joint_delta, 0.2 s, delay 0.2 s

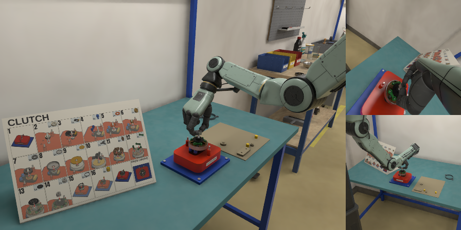R joints -8 29 68 37 -102 -94, 594 187 132, 0 0 -100, -31 95 0, 5, tips 22 38 128, 25 71 131, 8 54 76, -13 52 67. Torso joints 841. Base. Camera -148 694 587, 81 -43 -39, -46 -89 3

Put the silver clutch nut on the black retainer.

R500502492499501492495t501510496i502490495m500500500r500500500
